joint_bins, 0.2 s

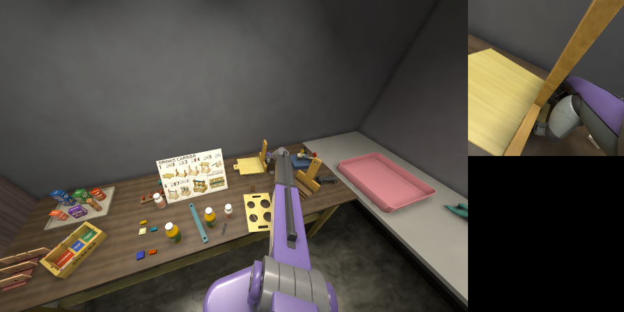R joints 33 76 274 32 -49 -35, 783 -359 30, 3 21 -98, 99 -16 0, 20, tips 17 18 122, 17 73 123, 7 32 70, -8 28 65, -17 31 56. Torso joints 691. Base. Camera 36 143 897, 70 -23 -67, -31 -95 0

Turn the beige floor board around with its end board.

129 129 144 137 114 105 14 128 128 128 128 128 128 128 128 128 128 128 128 128 128 128 128 128 128 128
